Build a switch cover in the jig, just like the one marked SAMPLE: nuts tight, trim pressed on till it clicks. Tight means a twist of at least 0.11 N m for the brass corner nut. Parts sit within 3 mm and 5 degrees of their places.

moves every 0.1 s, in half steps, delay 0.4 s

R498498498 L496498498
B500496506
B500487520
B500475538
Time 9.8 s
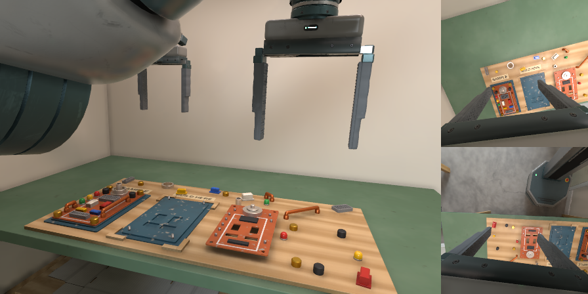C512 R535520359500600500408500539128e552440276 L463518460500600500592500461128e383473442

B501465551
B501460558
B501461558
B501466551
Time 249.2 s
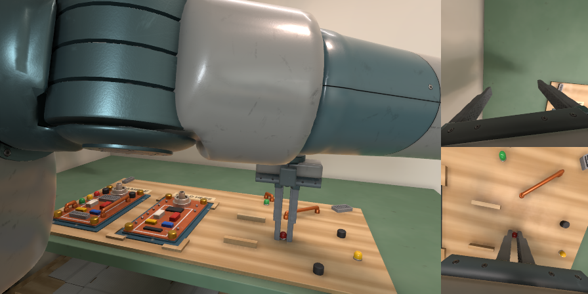C512 R539580393500600500597500474014e591507326 L385557504500600500600500494128e348493426

R496454500
R482424507
R465410514
R432428528
R406458542
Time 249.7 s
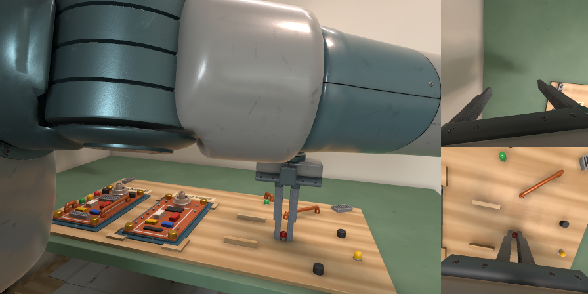C512 R539577393500600500597500474014e591506326 L385557504500600500600500494128e348493426

R389484551e453510629
R381494555e448506631
R379496555e438510630
R379498553e433510624
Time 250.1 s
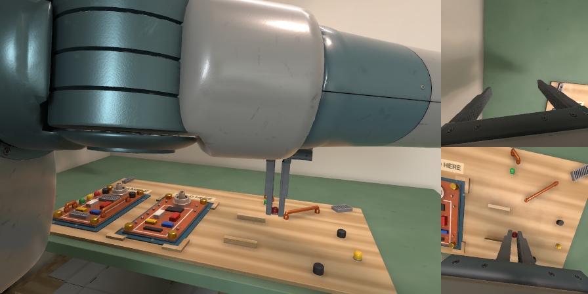C512 R530565397500600500597500474014e588504336 L385557503500600500600500494128e348493426

R379496555
R381498553
R381498555502498500500
R381498553
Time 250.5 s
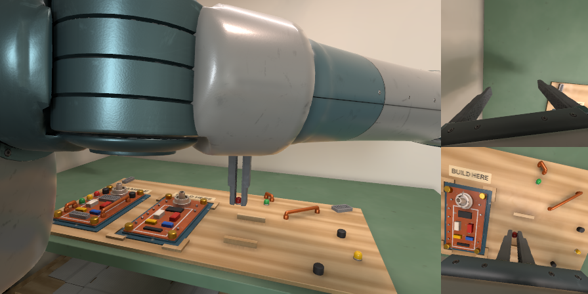C512 R510565407500600499597500474014e578505358 L385557504500600500600500494128e348493426

R379498553
R381500553
R383510553
R393522548
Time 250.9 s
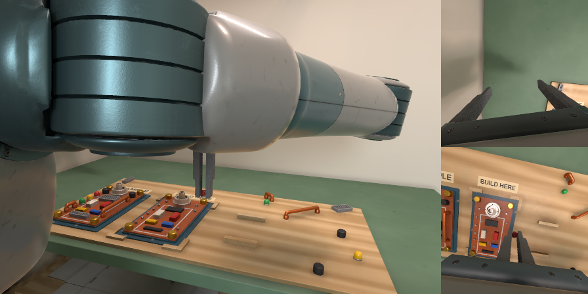C512 R490565416500600500597499475014e564507377 L385557504500600500600500494128e348493426

R424540535
R457552519
R484546505
R498532500
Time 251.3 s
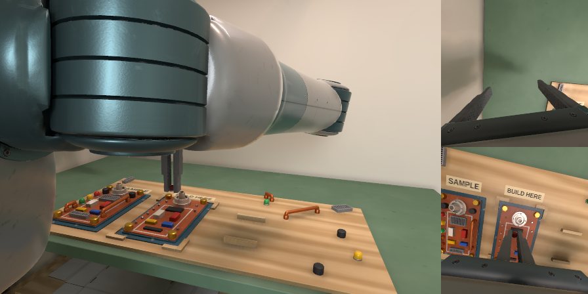C512 R470566426501600499597499475014e546508392 L385557504500600500600500494128e348493426

Re502504498
R500506498
R500500498
hold
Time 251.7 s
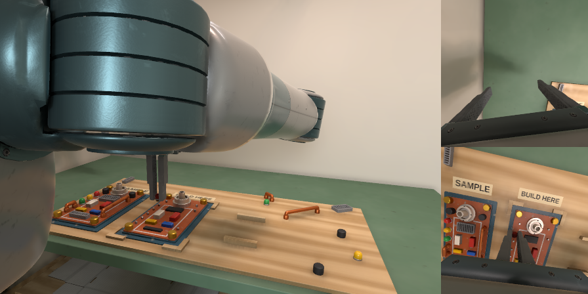C512 R464574428500600500597500475014e542513394 L385557504500600500600500494128e348493426

hold
hold
hold
R502498498
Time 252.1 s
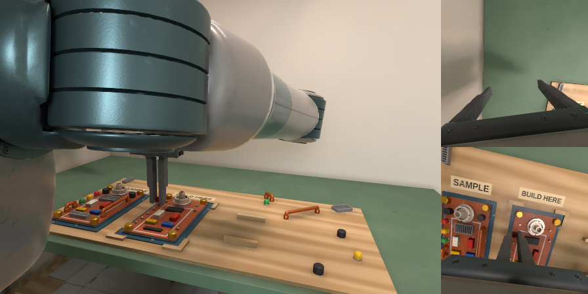C512 R464575428500600500597500475014e542513394 L385557504500600500600500494128e348493426

R504498498
hold
hold
hold
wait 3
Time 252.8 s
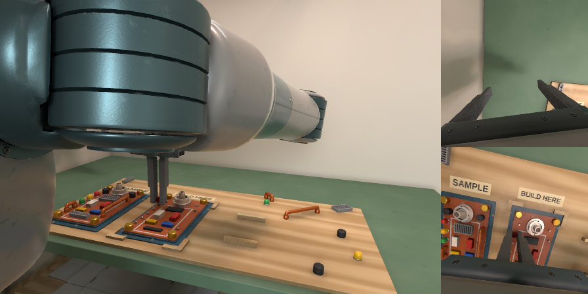C512 R465575428500600500597500475014e542513394 L385557504500600500600500494128e348493426

R500500496
R502502496
R502506496
R502506496
R500506498
R500506498
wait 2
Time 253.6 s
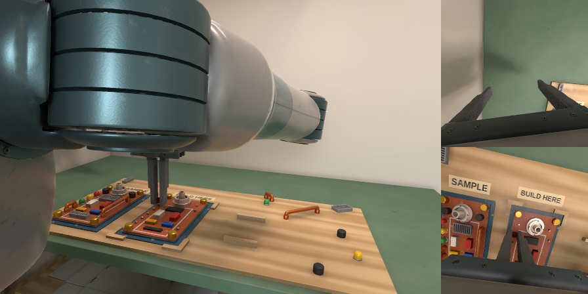C512 R465576428500600500597500475014e542513394 L385557504500600500600500494128e348493426

hold
hold
R500502498
R500506498
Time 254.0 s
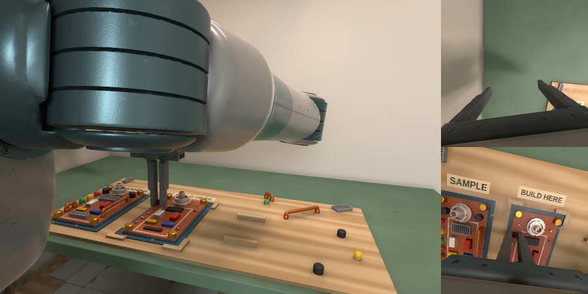C512 R465577428500600500597500475014e542514394 L385557504500600500600500494128e348493426

R500510498
R500510498
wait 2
R502502498
R502494498
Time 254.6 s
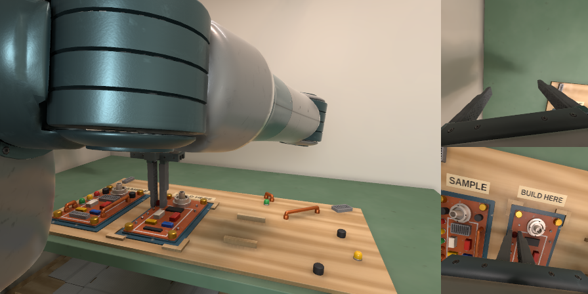C512 R465577428500600500597500475014e542514393 L385557503500600500600500494128e348493426

hold
hold
hold
R500496498
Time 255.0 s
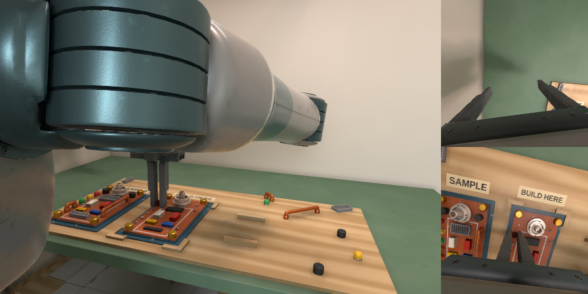C512 R465577428500600500597500475014e542514393 L385557504500600500600500494128e348493426

R500496498
hold
hold
hold
